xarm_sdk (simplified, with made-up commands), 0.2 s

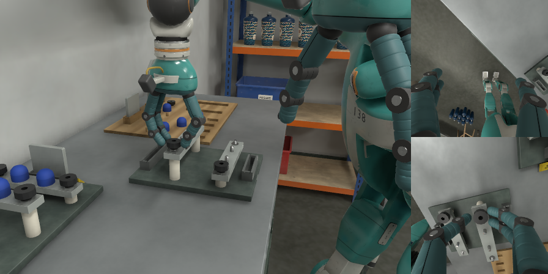R 538 -118 949, -1 0 -100, 63 -78 0, 29, tips 0 -23 146, 12 22 147, -12 24 146. L 508 232 1076, 0 0 -100, 0 -100 0, 126, tips 0 75 145, 12 -74 147, -12 -74 147. Base. Camera 736 435 1180, -40 -84 -36, -91 42 2
right.set_servo_cartesian([538.0, -118.1, 948.6, -179.8, 0.4, 39.1])
right.set_gripper_position(194)
right.move_thumb(0.0, -23.0, 145.5)
right.move_index(11.5, 22.0, 146.9)
right.move_middle(-11.5, 23.6, 146.4)
left.set_servo_cartesian([507.5, 231.8, 1076.4, 180.0, 0.0, 0.1])
left.set_gripper_position(850)
left.move_thumb(0.0, 75.1, 145.4)
left.move_index(11.5, -74.0, 146.6)
left.move_middle(-11.5, -74.0, 146.5)
base.move(0.0, 0.0, 0.0)

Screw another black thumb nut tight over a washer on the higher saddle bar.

right.set_servo_cartesian([537.9, -119.5, 947.3, -179.6, 0.3, 66.0])
right.set_gripper_position(202)
right.move_thumb(0.0, -24.3, 145.5)
right.move_index(11.5, 22.7, 146.9)
right.move_middle(-11.5, 23.4, 146.3)
left.set_servo_cartesian([507.6, 231.8, 1075.9, 179.9, 0.0, 0.1])
base.move(0.1, -0.1, 0.0)
